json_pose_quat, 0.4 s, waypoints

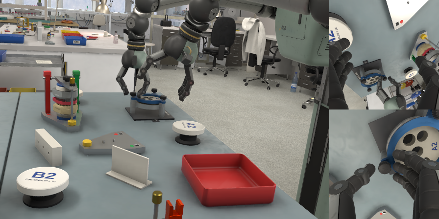R 663 -33 946, 1 0 -100, -100 9 -1, 29, tips 0 -24 145, 23 23 147, 0 23 147, -23 22 147. L 598 230 1034, 35 -22 -91, 93 1 36, 109, tips 0 64 145, 23 -63 146, 0 -63 146, -23 -63 146. Base. Camera 737 1217 1241, -14 -95 -27, -99 13 8
{"right": {"position": [0.663, -0.033, 0.946], "rotation": [0.001, -0.674, 0.739, -0.004], "gripper": 0.029, "thumb": [0.000, -0.024, 0.145], "index": [0.023, 0.023, 0.147], "middle": [0.000, 0.023, 0.147], "ring": [-0.023, 0.022, 0.147]}, "left": {"position": [0.598, 0.230, 1.034], "rotation": [0.208, 0.703, 0.678, 0.051], "gripper": 0.109, "thumb": [0.000, 0.064, 0.145], "index": [0.023, -0.063, 0.146], "middle": [0.000, -0.063, 0.146], "ring": [-0.023, -0.063, 0.146]}, "base": [0.000, 0.000, 0.000]}

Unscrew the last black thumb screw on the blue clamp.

{"right": {"position": [0.663, -0.033, 0.945], "rotation": [0.005, -0.270, 0.963, -0.003], "index": [0.023, 0.022, 0.147], "ring": [-0.023, 0.022, 0.146]}, "left": {"thumb": [0.000, 0.065, 0.145]}}
